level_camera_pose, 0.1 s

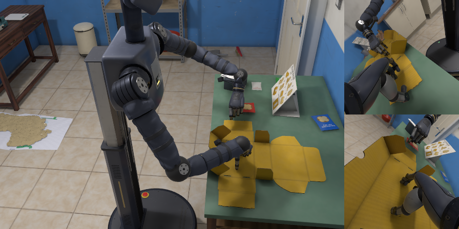R 244 1151 1148, 0 100 1, 29 -1 96, 76, tips 17 -1 124, 23 90 126, 6 91 125, -9 40 65, -21 39 58. L 255 1121 1440, -2 100 -7, 29 7 95, 28, tips 16 -17 106, 16 -77 108, 6 -43 74, -10 -40 66, -21 -39 60. Base. Camera 1987, -4 60 80, 100 6 0
R561788537500600501529499596076t500500500i500500500m500500500r500500500l500500500 L564780610498600493529507595028t500500500i500500500m500500500r500500500l500500500 B500500500

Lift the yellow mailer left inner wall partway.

R561790537500600500528500596075t498503500i500501500m500501500 L555786614500600499542501591027i500500499m500499501
